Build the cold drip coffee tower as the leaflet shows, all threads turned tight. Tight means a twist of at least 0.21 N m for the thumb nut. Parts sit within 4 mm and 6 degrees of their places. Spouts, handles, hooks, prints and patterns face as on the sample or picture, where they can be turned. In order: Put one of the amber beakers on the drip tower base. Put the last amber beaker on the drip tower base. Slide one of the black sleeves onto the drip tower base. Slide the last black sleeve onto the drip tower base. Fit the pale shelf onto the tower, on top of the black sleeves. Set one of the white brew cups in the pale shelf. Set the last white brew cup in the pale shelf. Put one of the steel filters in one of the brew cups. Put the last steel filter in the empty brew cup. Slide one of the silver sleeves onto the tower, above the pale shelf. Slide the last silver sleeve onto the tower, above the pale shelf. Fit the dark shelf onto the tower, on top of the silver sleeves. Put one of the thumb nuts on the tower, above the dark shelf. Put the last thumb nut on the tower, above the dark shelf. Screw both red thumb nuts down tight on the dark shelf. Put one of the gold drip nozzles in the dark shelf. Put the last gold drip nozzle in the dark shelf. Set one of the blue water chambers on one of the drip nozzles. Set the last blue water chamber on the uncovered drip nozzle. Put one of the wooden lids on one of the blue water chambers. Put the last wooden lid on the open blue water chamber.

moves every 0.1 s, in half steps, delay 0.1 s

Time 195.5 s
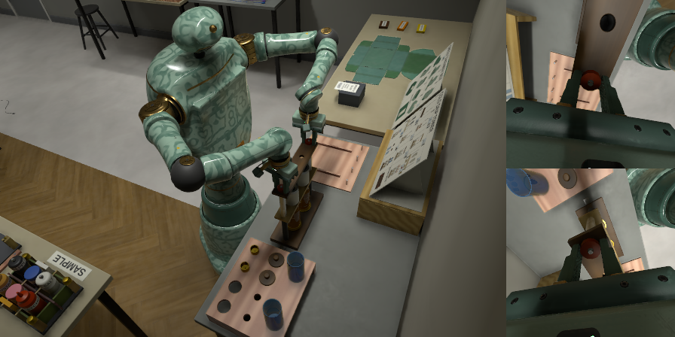C545 R494724449500600499431500572029e436654409 L523723505501600500414501551029e545657573

R498500501500604500500 L496500500501610502500e501538506
R498500501500604500500 L496500500501608502500
R498500501500606500500 L496500500501608502500
R498500501500606500500 L496500500501610502500
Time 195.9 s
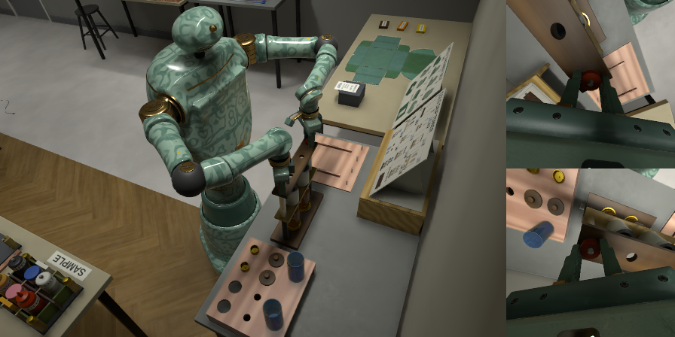C545 R494724449500600499514501599029e435660408 L523723505501600500490500600029e545666574

R498500501500604500500 L494500501501610502500
R498500501500604500500 L494500501501608502500
R498500501500606500500 L494500501501608502500
R498500501500606500500 L494500501501610502500
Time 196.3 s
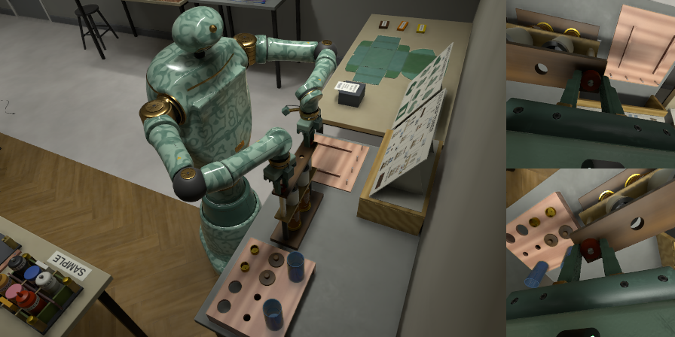C545 R494724449500600500581500559029e435665408 L523723505501600500567499574029e544671574

R498500501500588500500 L495500503501592502500
R498500501500562500500e498524501 L495500503500562500500
R498500501500548500500 L495500503500546500500
R498500501500544500500 L495500503501542502500
